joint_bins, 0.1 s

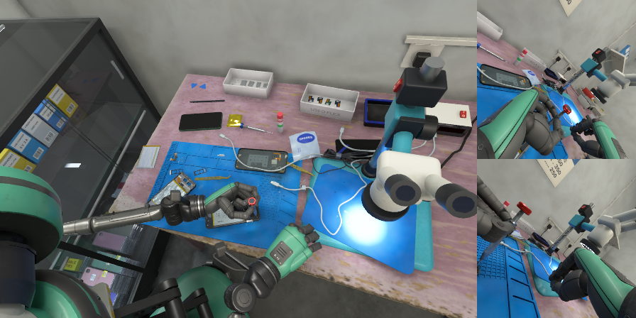R joints 24 21 -62 106 -42 -53 67, 494 46 50, 61 10 -79, 76 24 61, 0, tips 13 40 123, 21 48 125, 4 50 125, -12 51 122, -28 53 109. L joints -26 24 -6 119 131 -4 -30, 427 145 82, 54 -83 -13, -84 -54 0, 0, tips 19 -38 105, 19 -54 107, 7 -45 63, -10 -43 56, -22 -41 51. Torso joints 246. Camera 362 -77 694, 13 52 -84, 88 -45 -15

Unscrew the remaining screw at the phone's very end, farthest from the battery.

128 128 128 128 128 128 128 1 128 128 128 128 128 128 128 128 128 128 128 128 128 128 128 124 110 130 129 121 130 121 0 128 128 128 128 128 128 128 128 128 128 128 128 128 128 128 128
